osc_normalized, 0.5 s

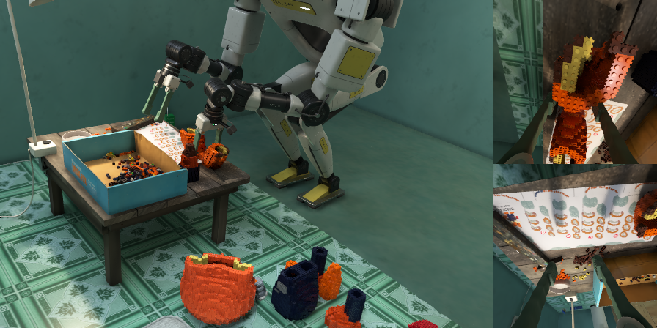R 662 -230 390, 43 0 -91, 0 100 0, 76. L 596 14 313, 0 -21 -98, 100 0 0, 76. Camera 1496 1226 1017, -61 -67 -43, -77 64 9

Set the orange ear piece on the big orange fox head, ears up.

[0.000, 0.000, 0.000, 0.000, 0.000, 0.000, -0.23, 0.000, -0.001, -0.001, 0.000, 0.000, 0.000, 0.43]
